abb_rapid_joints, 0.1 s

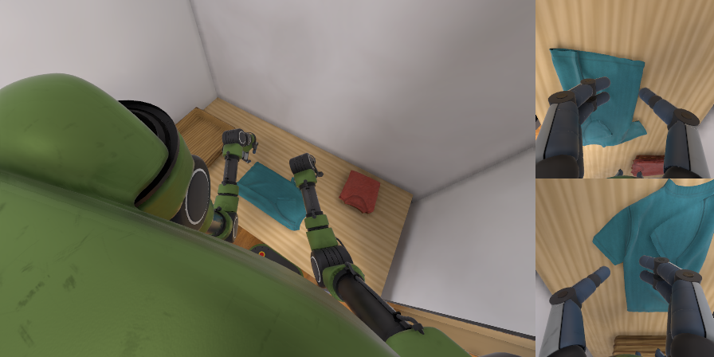R joints -43 19 79 -30 -67 -132, 530 122 162, 5 0 -100, -100 1 -5, 40, tips 0 -29 145, 12 28 146, -12 28 146. L joints 30 -1 104 22 -66 147, 491 408 163, 5 0 -100, 100 -1 5, 40, tips 0 29 145, 12 -28 147, -12 -28 147. Torso joints 774. Base. Camera 86 37 960, 38 25 -89, 55 -84 0
T_ROB_R: MoveAbsJ [-43.0,19.0,78.7,-30.4,-67.0,-132.2], vmax, fine, tool0;
T_ROB_R: g_MoveTo 40.2;
T_ROB_R: Set_thumb [0.0,-29.2,145.3];
T_ROB_R: Set_index [11.5,27.9,146.3];
T_ROB_R: Set_middle [-11.5,28.4,146.3];
T_ROB_L: MoveAbsJ [29.7,-0.5,103.8,22.0,-66.0,147.5], vmax, fine, tool0;
T_ROB_L: g_MoveTo 39.9;
T_ROB_L: Set_thumb [0.0,28.8,145.4];
T_ROB_L: Set_index [11.5,-28.0,146.8];
T_ROB_L: Set_middle [-11.5,-28.3,146.6];
Set_torso [774.4];
Set_base [0.0,0.0,0.0];

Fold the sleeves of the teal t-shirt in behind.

T_ROB_R: MoveAbsJ [-40.6,25.9,69.9,-28.4,-65.1,-133.8], vmax, fine, tool0;
T_ROB_R: g_MoveTo 40.4;
T_ROB_R: Set_thumb [0.0,-29.2,145.2];
T_ROB_R: Set_index [11.5,27.7,146.3];
T_ROB_R: Set_middle [-11.5,28.5,146.3];
T_ROB_L: MoveAbsJ [26.8,4.6,99.6,19.1,-67.4,151.1], vmax, fine, tool0;
T_ROB_L: g_MoveTo 40.3;
T_ROB_L: Set_thumb [0.0,28.8,145.5];
T_ROB_L: Set_index [11.5,-27.9,146.8];
T_ROB_L: Set_middle [-11.5,-28.4,146.5];
Set_base [0.0,-0.2,0.0];
